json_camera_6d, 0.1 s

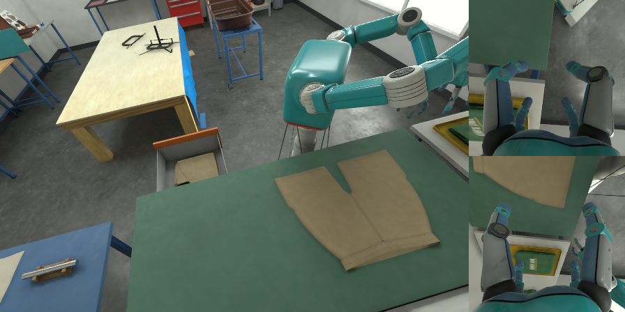R 768 -208 788, 12 64 76, 42 -73 55, 126, tips 0 -73 123, 72 0 123, 0 72 123, -72 0 123. L 942 -243 1157, 13 65 75, -89 -25 37, 79, tips 0 47 123, 46 0 124, 0 -46 123, -46 0 123. Base. Camera 1190, -12 -64 -76
{"right": {"position": [0.768, -0.208, 0.788], "rotation": [-0.901, -0.247, 0.357, 0.416, -0.725, 0.548], "gripper": 0.126, "thumb": [0.000, -0.073, 0.123], "index": [0.072, 0.000, 0.123], "middle": [0.000, 0.072, 0.123], "ring": [-0.072, 0.000, 0.123]}, "left": {"position": [0.942, -0.243, 1.157], "rotation": [-0.430, 0.716, -0.549, -0.894, -0.253, 0.370], "gripper": 0.079, "thumb": [0.000, 0.047, 0.123], "index": [0.046, 0.000, 0.124], "middle": [0.000, -0.046, 0.123], "ring": [-0.046, 0.000, 0.123]}, "base": [0.000, 0.000, 0.000]}

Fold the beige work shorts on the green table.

{"right": {"position": [0.771, -0.195, 0.803], "rotation": [-0.901, -0.247, 0.357, 0.416, -0.726, 0.548], "gripper": 0.126, "thumb": [0.000, -0.073, 0.123], "index": [0.072, 0.000, 0.123], "middle": [0.000, 0.072, 0.123], "ring": [-0.072, 0.000, 0.123]}, "left": {"position": [0.942, -0.243, 1.157], "rotation": [-0.429, 0.717, -0.549, -0.894, -0.253, 0.369], "gripper": 0.080, "thumb": [0.000, 0.047, 0.123], "index": [0.046, 0.000, 0.124], "middle": [0.000, -0.046, 0.123], "ring": [-0.047, 0.000, 0.123]}, "base": [0.000, 0.000, 0.000]}
